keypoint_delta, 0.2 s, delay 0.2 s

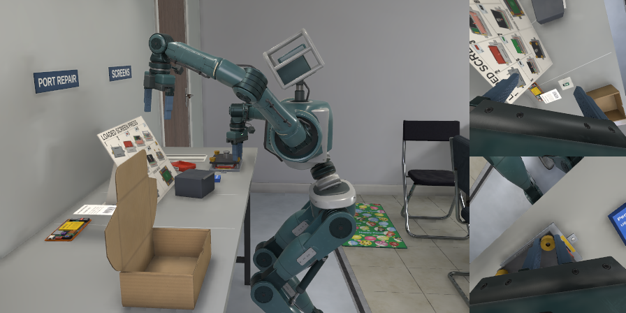R 6 444 1842, -1 100 -2, -52 -2 -85, 26. L -247 172 1343, -12 99 3, 65 10 -75, 110. Base. Camera 504, 0 23 97, 100 1 0

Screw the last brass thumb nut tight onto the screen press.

R501500503510500463484500534 L500500501 B500500500
